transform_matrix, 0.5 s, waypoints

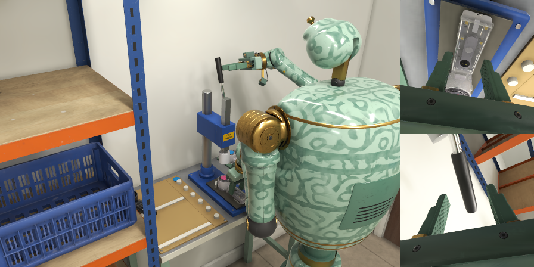R 542 82 485, 5 100 -7, -96 7 28, 55. L 344 131 48, 27 4 -96, -21 98 -2, 42. Base. Camera -699 732 930, 81 -35 -47, -39 -92 0
right matrix: -0.281 -0.958 0.050 0.542 -0.050 0.067 0.997 0.082 -0.959 0.277 -0.066 0.485; gripper: 0.055
left matrix: -0.940 -0.208 0.270 0.344 -0.206 0.978 0.039 0.131 -0.272 -0.019 -0.962 0.048; gripper: 0.042
base: 0.000 0.000 0.000

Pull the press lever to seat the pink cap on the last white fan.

right matrix: -0.281 -0.958 0.050 0.542 -0.050 0.067 0.997 0.082 -0.958 0.277 -0.067 0.485
left matrix: -0.946 -0.207 0.249 0.349 -0.204 0.978 0.040 0.225 -0.252 -0.013 -0.968 0.079
